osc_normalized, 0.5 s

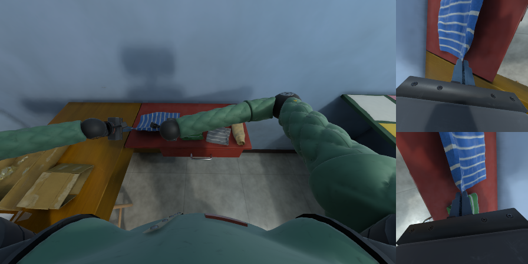R 613 146 851, 64 14 -76, 76 -1 65, 2. L 615 396 851, 62 -20 -76, -77 1 -64, 2. Base. Head 0 52. Camera 136 6 1434, 62 0 -79, 0 -100 0

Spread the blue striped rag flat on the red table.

[0.309, 0.029, 0.409, 0.000, 0.290, -0.001, 0.99, 0.310, -0.040, 0.407, 0.008, 0.286, -0.002, 1.00, 0.000, 0.000, 0.000, 0.000, 0.000]
